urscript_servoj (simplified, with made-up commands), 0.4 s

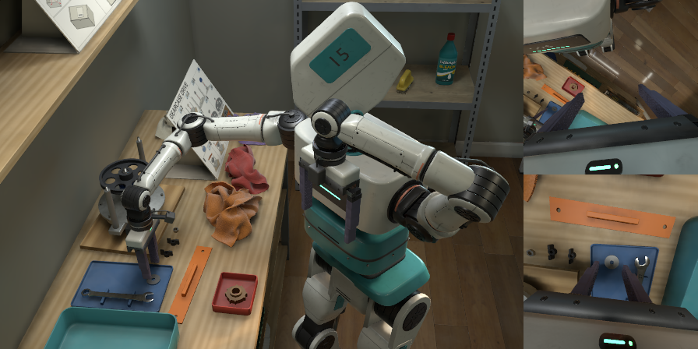R joints 77 55 -85 85 83 -83 80, 505 -353 59, 0 0 -100, 76 65 0, 54. L joints 155 36 -103 107 -33 101 -110, 272 139 447, 0 0 -100, 0 100 0, 128. Torso joints 393. Base. Camera 951 866 1330, -46 -65 -61, -80 60 -4
right: servoj([1.3377, 0.9668, -1.4853, 1.4901, 1.4463, -1.4560, 1.3898])
right: rq_move(147)
left: servoj([2.7102, 0.6368, -1.8046, 1.8761, -0.5723, 1.7605, -1.9136])
left: rq_move(0)
set_torso([0.393])
set_base([0.000, 0.000, 0.0000])

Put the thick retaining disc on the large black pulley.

right: servoj([1.3334, 0.9624, -1.4843, 1.4914, 1.4437, -1.4495, 1.3944])
set_base([0.000, 0.000, 0.0001])
